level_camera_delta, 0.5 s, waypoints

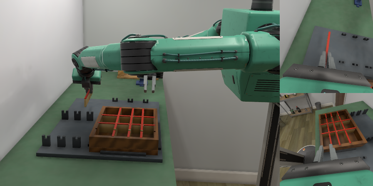R 52 366 1253, -3 64 -77, -100 0 4, 21. L -202 393 1299, -1 79 62, 100 1 0, 6. Base. Camera 510, 1 29 96, 100 -4 0

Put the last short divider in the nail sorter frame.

R500500500500500500500 L534477436501462500494 B500500500
